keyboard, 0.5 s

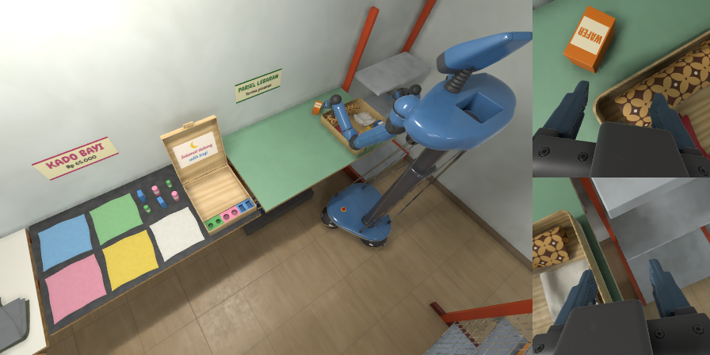R 1017 1274 1574, -19 79 59, 95 1 30, 65. L 539 1335 1504, 7 82 57, 99 0 -12, 76. Base. Camera 2323, 4 84 54, 100 -5 0

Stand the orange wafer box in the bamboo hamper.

L> a41 f19 w46 e9
